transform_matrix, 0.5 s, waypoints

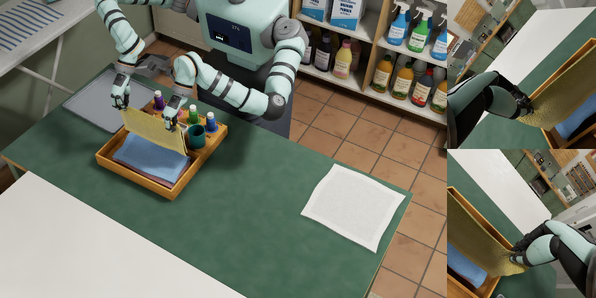R 596 -103 202, 0 1 -100, 100 5 0, 0, tips 13 31 106, 19 43 106, 4 42 105. L 585 87 202, 0 -1 -100, -100 -6 0, 1, tips 13 -29 106, 18 -42 105, 5 -43 105. Base. Camera 1422 848 1333, -55 -38 -74, -55 84 -2
right matrix: -0.053 0.999 -0.002 0.596 0.999 0.053 0.005 -0.103 0.005 -0.001 -1.000 0.202; gripper: 0.000; thumb: 0.013 0.031 0.106; index: 0.019 0.043 0.106; middle: 0.004 0.042 0.105
left matrix: 0.056 -0.998 -0.002 0.585 -0.998 -0.056 -0.005 0.087 0.005 0.003 -1.000 0.202; gripper: 0.001; thumb: 0.013 -0.029 0.106; index: 0.018 -0.042 0.105; middle: 0.005 -0.043 0.105
base: 0.000 0.000 0.000

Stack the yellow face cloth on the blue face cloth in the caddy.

right matrix: -0.044 0.999 -0.001 0.577 0.999 0.044 0.005 -0.105 0.005 -0.001 -1.000 0.160; thumb: 0.016 0.061 0.092; index: 0.015 0.024 0.097; middle: 0.004 0.035 0.100
left matrix: 0.042 -0.999 -0.003 0.569 -0.999 -0.042 -0.006 0.085 0.005 0.003 -1.000 0.160; gripper: 0.000; thumb: 0.015 -0.059 0.093; index: 0.016 -0.024 0.097; middle: 0.004 -0.036 0.101
